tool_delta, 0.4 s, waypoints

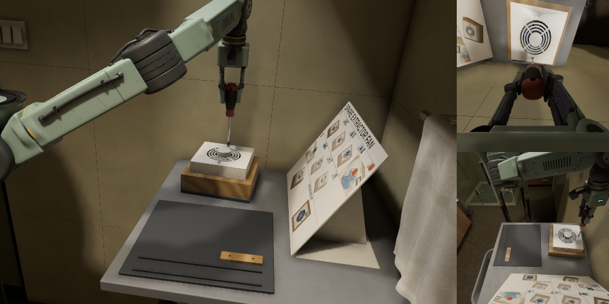R 24 258 1035, 2 99 13, -100 1 7, 31. Base. Camera 522, 3 39 92, 100 -7 0

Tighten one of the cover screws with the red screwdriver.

R499499497500500411489 B500500500
